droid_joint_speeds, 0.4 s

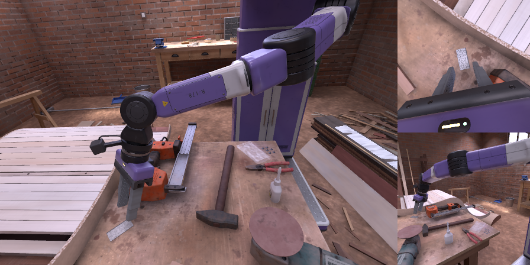R joints 32 82 100 49 105 60 138, 766 -627 56, 27 -28 -92, -71 -70 0, 44. Torso joints 409. Camera 1068 -400 465, -85 -8 -53, -5 100 -7

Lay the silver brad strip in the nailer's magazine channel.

[0.27, -0.18, -0.05, -0.62, -0.10, -0.17, 0.35, 0.61, 0.000]
